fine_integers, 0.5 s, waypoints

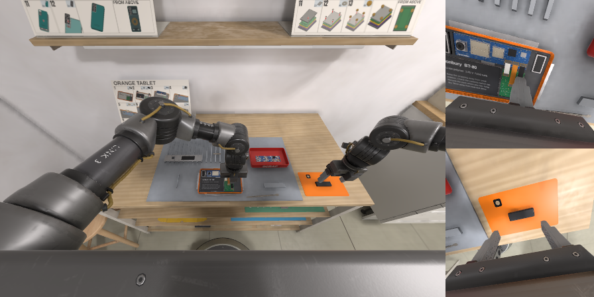R 414 -472 80, 0 0 -100, 1 -100 0, 86. L 436 -45 24, 0 0 -100, 0 -100 0, 0. Base. Head 0 52. Camera 125 0 669, 62 0 -79, 0 -100 0
41428,-47166,7986,31385,119,-32,8560,43645,-4487,2358,-31376,-73,-17,0,0,0,0,-1,9085

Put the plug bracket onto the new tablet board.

41450,-47164,7957,31390,114,-47,8560,46819,-2644,4160,-31017,4656,-331,1503,0,-1,-1,-5,9082
